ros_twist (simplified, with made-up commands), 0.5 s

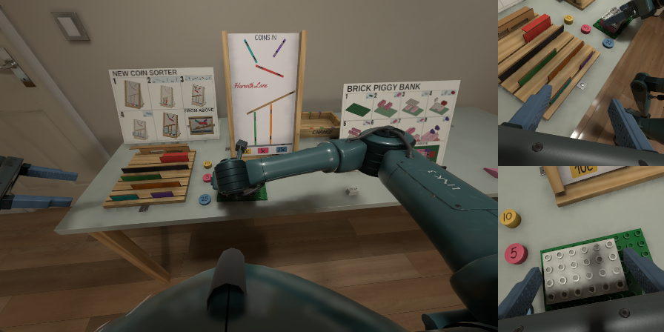R 467 0 41, 63 -3 -78, -4 -100 0, 105. L 386 380 147, 33 -69 -65, -91 -42 -1, 73. Base. Head -5 43. Camera 112 -7 439, 73 -6 -68, -9 -100 0

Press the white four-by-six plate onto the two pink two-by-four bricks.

right_twist: {linear: {x: 0.000, y: 0.000, z: 0.026}, angular: {x: 0.00, y: 0.00, z: 0.00}}
right_gripper: {position: 0.105}
left_twist: {linear: {x: 0.000, y: 0.000, z: 0.000}, angular: {x: 0.00, y: 0.00, z: 0.00}}
left_gripper: {position: 0.073}
cmd_vel: {linear: {x: 0.000, y: 0.000}, angular: {z: 0.000}}
head: {pan: 0.00, tilt: 0.00}
